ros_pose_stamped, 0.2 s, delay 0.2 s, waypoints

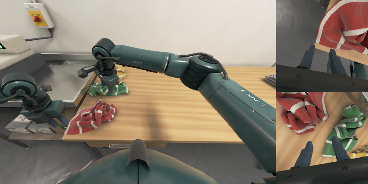R 476 156 964, 21 22 -95, 66 69 31, 44. L 320 335 897, -1 0 -100, 12 -99 0, 35. Base. Head 0 43. Camera 112 0 1278, 73 0 -68, 0 -100 0
right_pose: {position: {x: 0.4764, y: 0.1560, z: 0.9643}, orientation: {x: 0.367, y: 0.917, z: 0.146, w: 0.058}}
right_gripper: {position: 0.0445}
left_pose: {position: {x: 0.3199, y: 0.3349, z: 0.8972}, orientation: {x: -0.998, y: -0.062, z: 0.005, w: 0.001}}
left_gripper: {position: 0.0346}
base: {forward: 0.0000, left: 0.0000, turn_left: 0.000}
head: {pan: 0.001, tilt: 0.752}

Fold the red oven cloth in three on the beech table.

right_pose: {position: {x: 0.4774, y: 0.1818, z: 0.9541}, orientation: {x: 0.306, y: 0.938, z: 0.150, w: 0.061}}
left_pose: {position: {x: 0.3165, y: 0.3392, z: 0.8892}, orientation: {x: -0.996, y: -0.084, z: 0.005, w: 0.001}}
